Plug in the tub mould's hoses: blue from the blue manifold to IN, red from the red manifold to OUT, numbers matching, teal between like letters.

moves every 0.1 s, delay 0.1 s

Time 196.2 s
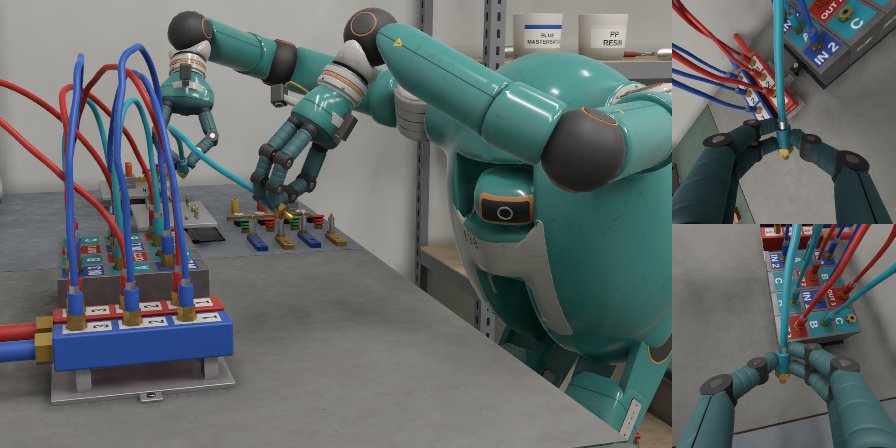C512 R438552614501582442402491485007t500486644i512511646m488511646e472519712 L481553530447581474534548581009t500513643i512486646m488488645e569536508

R476491501487501498500 L493490522509494514500
R475494501488501498500 L492494523510495515500
R475497501488501498500e499504500 L492497523511497515500
R475500500488501498500e498504498 L491499523511498515500
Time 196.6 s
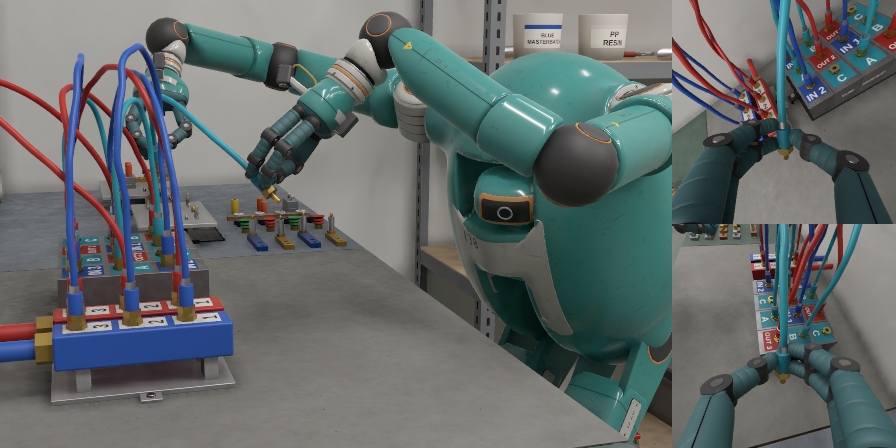C512 R428548614502569428401491488007t500486644i512511646m488511646e473520713 L477549540432571479516541590009t500513643i512487646m488488645e567540509

R474501500489502498500 L491501523511499515500
R474502499489502498500 L490502523511499515500
R475501497489501498500 L489501523511499515500e499522505
R476502495488501498500 L487503523510499515500
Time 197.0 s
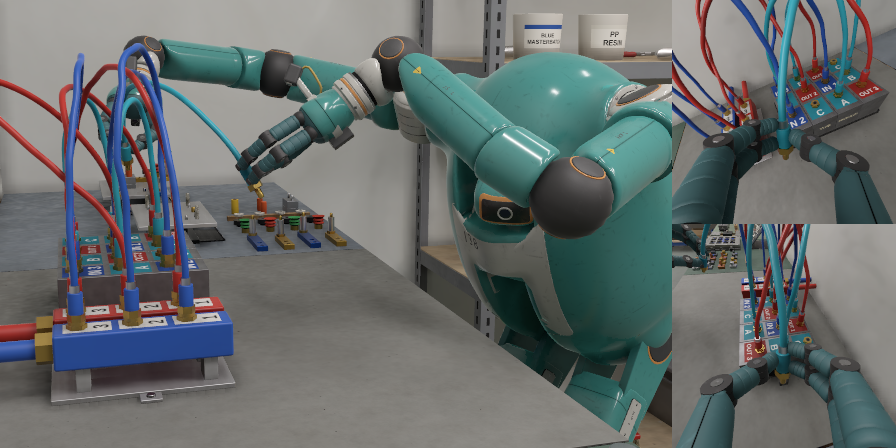C512 R416548614502556417401492492007t500486644i512511646m488511646e471524711 L473549550418557489506528596009t500513643i512487646m488488645e567550510

R476503493488501498500 L485503522510500516500
R477503489487501499500 L481503521509500517500
R480504482486501499500e489527480 L477505518508499517500
R487508470486501498500e490537476 L469508512506500516500t500479489i500519490m500517492
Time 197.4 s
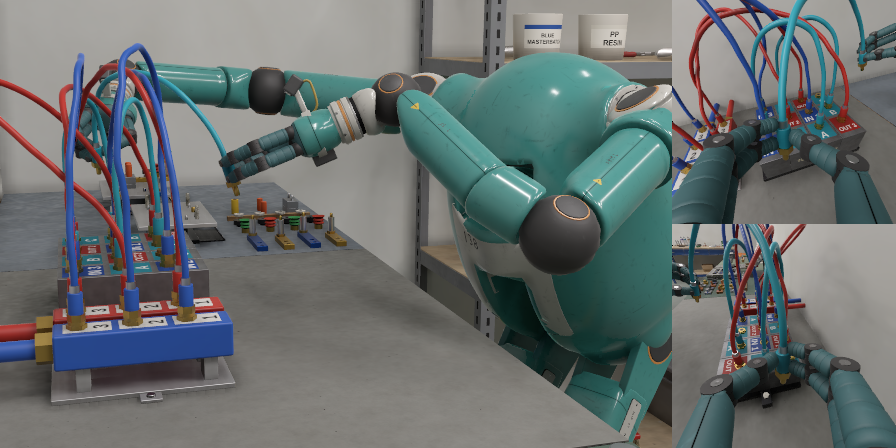C512 R405549608503536407400493494007t500486644i512511646m488511646e466535703 L463550561406534495499513599009t500513643i512487646m488488645e565565517

R493512460486501498500e492544471 L462511505503500516500t500476487i500522489m500519491
R498518459487501499500e495545471 L462517501501500514500t500479489i500519490m500517492
R500522465489501500500e499541473 L468522499500500511500t500475486i500521490m500520490
R501524475493501500500e502534478 L478524499500500507500t500472484i500524489m500523489
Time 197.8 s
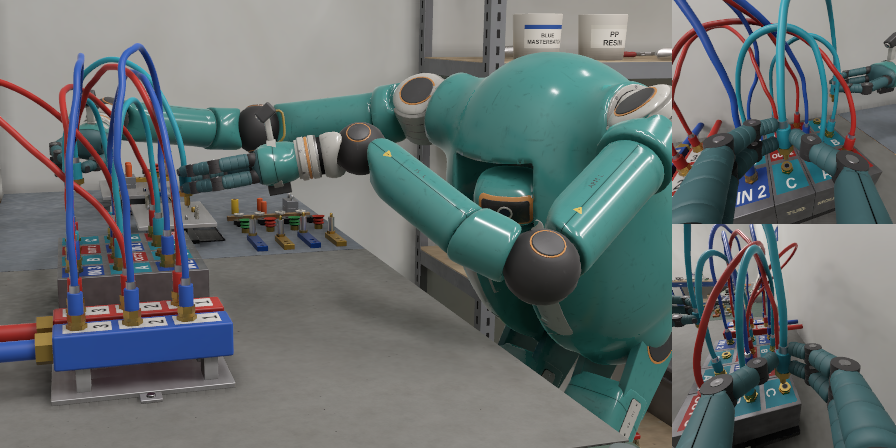C512 R403555593503520402400494496007t500487644i512511646m488511646e463549693 L449555563401516496497510599009t500513643i512487645m488488645e563573524

R501519484495500500500 L487520500499500504500t500471483i500525488m500524488
R501513491 L493513500499500502500t500473484i500523489m500522489
R501507495499500500500 L497507499500500501500t500478488i500519491m500518491
R500502498 L499502500t500480490i500518492m500517492
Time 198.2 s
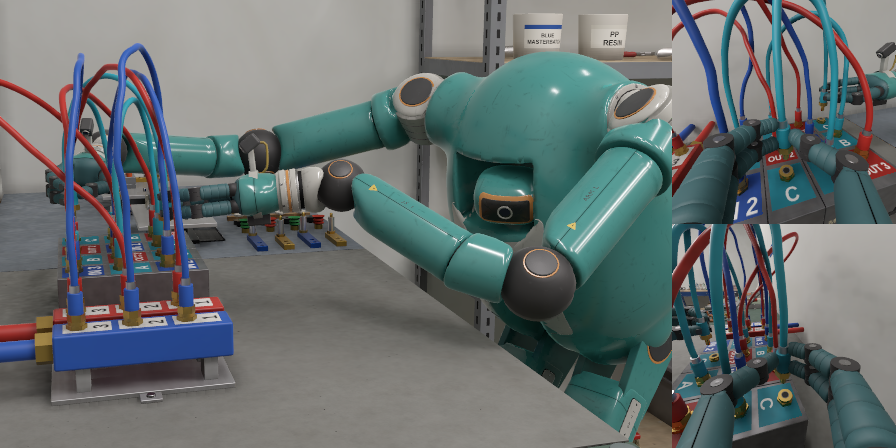C512 R403562587503513401400494497007t500487644i512511646m488511646e464560686 L444562563401510496497510599008t500513643i512487646m488488645e563580529

L499501500
hold
L500500500
hold
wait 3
